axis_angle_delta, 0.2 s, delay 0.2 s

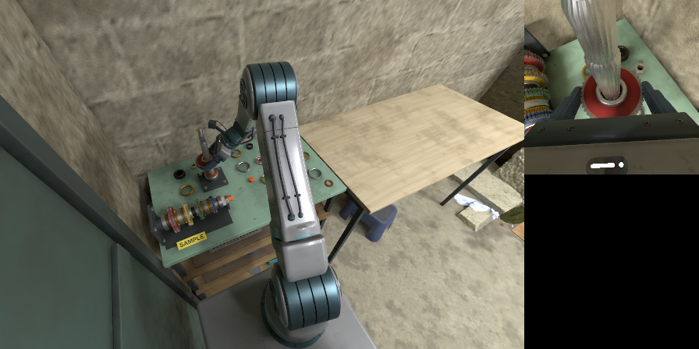R 647 53 128, 27 66 -70, 92 -39 -1, 91. Camera -6 118 748, 60 -28 -75, -42 -91 0

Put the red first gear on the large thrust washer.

position: 0.0 0.0 -5.3; rotation: 0.82 -0.51 -0.27 0.3; gripper: 8.0
